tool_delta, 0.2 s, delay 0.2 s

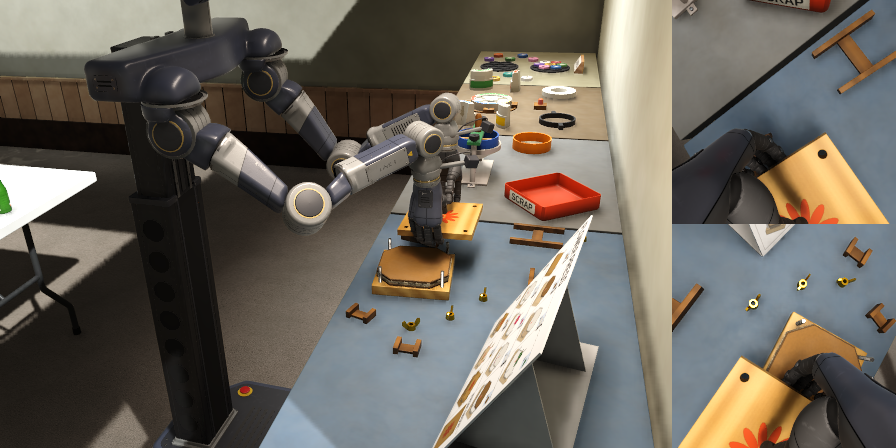R 213 688 1393, 30 72 62, -25 69 -68, 60, tips 15 9 124, 21 84 126, 4 84 125, -12 85 121, -28 87 109. L 254 687 1506, -15 73 -67, -24 -68 -69, 60, tips 15 -9 125, 21 -85 125, 4 -84 125, -12 -85 122, -27 -87 109. Base. Camera 1658, -2 44 90, 100 5 0

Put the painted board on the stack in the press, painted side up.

R487547456499493497499t500500500i500499500m500500500r500499500l500500500 L473546541501503493499t500500500i500502500m500499500r500502500l500500500 B500500500
